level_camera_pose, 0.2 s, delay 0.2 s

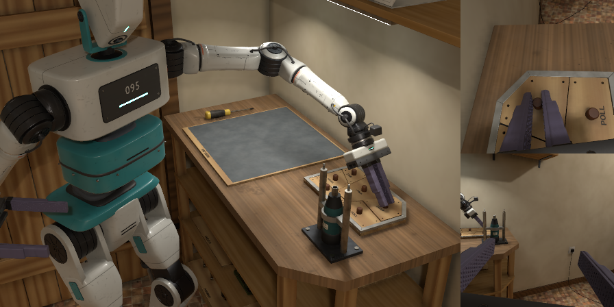R -386 677 921, 100 7 -1, -2 6 -100, 128. L 408 883 1288, 34 79 -51, -83 0 -55, 14. Camera 925, -1 49 87, 100 3 0
R403669480600507499498506400128 L602721572534579449417500445014

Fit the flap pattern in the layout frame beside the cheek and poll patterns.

R403669480600507498498506400128 L602721572534579449417500445000
